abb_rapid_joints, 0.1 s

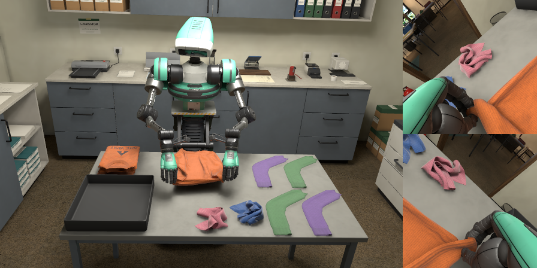R joints 53 13 -37 60 27 -63 17, 667 -120 79, -2 2 -100, 99 15 -2, 1, tips 17 42 122, 21 58 125, 5 58 124, -12 53 122, -28 55 109. L joints 49 18 -36 69 28 -64 18, 654 138 83, 1 -4 -100, -99 14 -1, 0, tips 16 -44 122, 21 -58 126, 4 -55 124, -13 -51 122, -28 -54 110. Torso joints 317. Base. Camera 2068 -86 1012, -90 6 -44, 5 100 3
T_ROB_R: MoveAbsJ [53.3,13.3,-37.3,60.2,27.4,-63.2,17.2], vmax, fine, tool0;
T_ROB_R: g_MoveTo 0.6;
T_ROB_R: Set_thumb [16.9,42.1,122.4];
T_ROB_R: Set_index [21.3,57.6,125.3];
T_ROB_R: Set_middle [4.6,57.8,124.4];
T_ROB_R: Set_ring [-12.3,53.2,121.7];
T_ROB_R: Set_little [-28.0,55.4,109.2];
T_ROB_L: MoveAbsJ [49.3,18.0,-36.3,68.5,28.1,-63.9,18.5], vmax, fine, tool0;
T_ROB_L: g_MoveTo 0.0;
T_ROB_L: Set_thumb [15.8,-43.7,122.0];
T_ROB_L: Set_index [21.0,-58.4,126.1];
T_ROB_L: Set_middle [4.3,-55.0,124.1];
T_ROB_L: Set_ring [-12.8,-51.0,121.5];
T_ROB_L: Set_little [-27.8,-53.8,109.5];
Set_torso [317.4];
Set_base [0.0,0.0,0.0];

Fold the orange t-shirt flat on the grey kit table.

T_ROB_R: MoveAbsJ [53.7,14.2,-37.3,60.8,27.6,-63.2,15.6], vmax, fine, tool0;
T_ROB_R: g_MoveTo 0.0;
T_ROB_R: Set_thumb [16.9,52.1,118.4];
T_ROB_R: Set_index [20.3,47.6,122.3];
T_ROB_R: Set_middle [4.6,54.6,123.5];
T_ROB_R: Set_ring [-12.3,52.1,121.7];
T_ROB_R: Set_little [-28.0,54.4,109.2];
T_ROB_L: MoveAbsJ [51.7,17.7,-36.2,65.4,30.0,-63.4,14.3], vmax, fine, tool0;
T_ROB_L: Set_thumb [17.8,-59.7,115.0];
T_ROB_L: Set_index [20.0,-42.4,120.1];
T_ROB_L: Set_middle [4.3,-52.0,122.1];
T_ROB_L: Set_little [-27.7,-53.7,109.5];
Set_base [0.1,0.0,0.0];
